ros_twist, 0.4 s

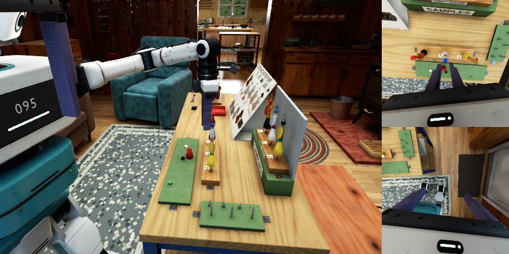R 359 -169 1199, 0 0 -100, 0 -100 0, 128. L 436 406 958, 0 0 -100, 41 -91 0, 26. Base. Camera 606 -350 1318, -26 86 -43, 96 29 0

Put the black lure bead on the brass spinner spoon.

right_twist: {linear: {x: 0.000, y: 0.000, z: 0.000}, angular: {x: 0.00, y: 0.00, z: 0.00}}
right_gripper: {position: 0.128}
left_twist: {linear: {x: -0.148, y: -0.046, z: -0.121}, angular: {x: -0.01, y: 0.00, z: -0.37}}
left_gripper: {position: 0.022}
cmd_vel: {linear: {x: 0.000, y: 0.000}, angular: {z: 0.000}}
